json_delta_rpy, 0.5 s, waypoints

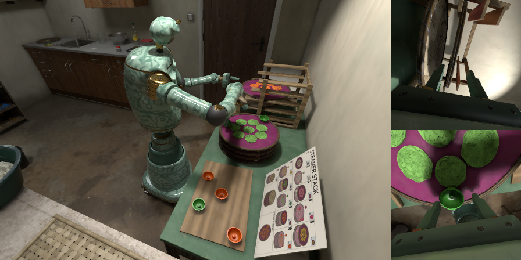R 437 -154 160, -12 5 -99, -38 -93 0, 70. L 614 304 190, 84 -55 0, 0 -1 100, 50. Base. Camera 193 -1078 837, 4 78 -62, 100 -8 -4

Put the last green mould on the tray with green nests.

{"right": {"position": {"x": -84.5, "y": -181.6, "z": -4.8}, "rotation": {"roll": 6.4, "pitch": -4.6, "yaw": -15.3}}, "left": {"position": {"x": 0.1, "y": -0.6, "z": 0.1}, "rotation": {"roll": 0.1, "pitch": 0.0, "yaw": 0.0}}}
